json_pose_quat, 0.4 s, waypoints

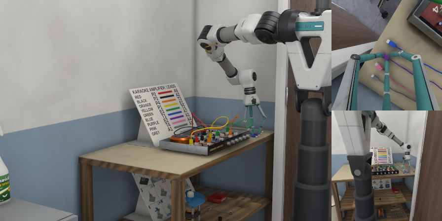R -341 -564 856, -6 14 -99, 34 -93 -15, 24, tips 0 -18 200, 16 9 200, -16 9 199. Base. Camera 1645 1029 1345, -65 -75 -15, -76 65 0
{"arm": {"position": [-0.341, -0.564, 0.856], "rotation": [0.073, -0.982, -0.175, 0.018], "gripper": 0.024, "thumb": [0.000, -0.018, 0.200], "index": [0.016, 0.009, 0.200], "middle": [-0.016, 0.009, 0.199]}, "base": [0.000, 0.000, 0.000]}

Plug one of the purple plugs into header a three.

{"arm": {"position": [-0.340, -0.565, 0.853], "rotation": [0.070, -0.982, -0.175, 0.017], "thumb": [0.000, -0.019, 0.200], "index": [0.015, 0.009, 0.199], "middle": [-0.015, 0.009, 0.199]}}
